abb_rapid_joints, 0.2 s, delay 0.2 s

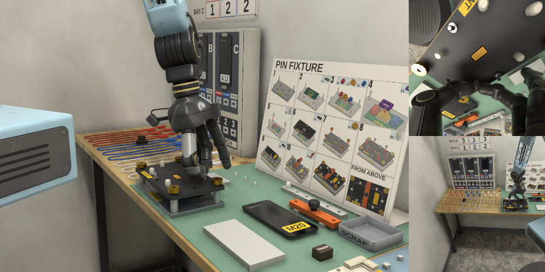R joints -10 36 -10 125 -19 19 6, 585 -39 59, 3 -20 -98, 97 26 -3, 4, tips 0 -16 158, 30 95 176, 0 12 160, -30 95 176. Torso joints 515. Base. Camera -136 -481 350, 83 51 -23, 52 -85 0
MoveAbsJ [-10.2,36.3,-9.7,125.2,-19.2,18.8,5.6], vmax, fine, tool0;
g_MoveTo 4.2;
Set_thumb [0.0,-15.9,158.3];
Set_index [30.3,95.1,176.1];
Set_middle [0.0,11.7,159.9];
Set_ring [-30.3,95.2,176.4];
Set_torso [514.9];
Set_base [0.0,0.0,0.0];

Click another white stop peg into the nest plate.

MoveAbsJ [-10.2,36.4,-9.7,125.2,-19.3,18.6,5.7], vmax, fine, tool0;
g_MoveTo 8.6;
Set_thumb [0.0,-17.8,158.2];
Set_index [30.3,95.7,175.9];
Set_middle [0.0,14.4,159.7];
Set_ring [-30.3,95.4,176.3];
